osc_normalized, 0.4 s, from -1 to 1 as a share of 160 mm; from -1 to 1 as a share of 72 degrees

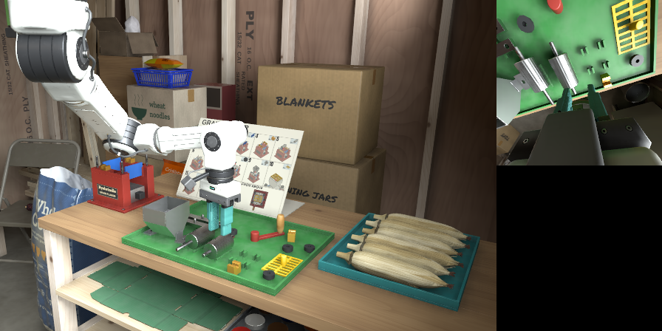R 592 -215 99, 0 0 -100, -18 -98 0, 33. Base. Camera -237 -798 544, 82 50 -27, 52 -85 2

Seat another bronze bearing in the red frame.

[-0.159, -0.327, -0.154, -0.005, 0.000, 0.112, 0.30, 0.000, 0.000, 0.000]
